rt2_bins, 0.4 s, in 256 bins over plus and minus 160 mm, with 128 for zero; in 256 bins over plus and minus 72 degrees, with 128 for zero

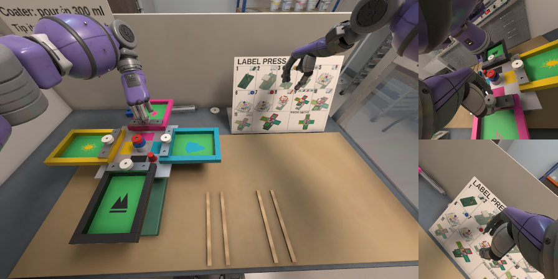R 618 -304 229, 0 0 -100, 97 25 0, 39, tips 15 20 124, 24 73 125, 6 74 125, -10 40 66. L 546 200 154, 0 -1 -100, 93 36 -1, 22, tips 16 -29 124, 24 -66 125, 6 -66 125, -10 -43 56. Base. Head -2 50. Camera 177 -4 464, 65 -3 -76, -4 -100 0

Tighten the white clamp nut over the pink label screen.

0 128 128 128 128 128 128 150 128 128 128 128 128 128 128 128 128 128 128 128 128 129 128 128 127 187 181 128 135 129 129 123 128 128 123 129 128 128 128 128 128 128 128 128
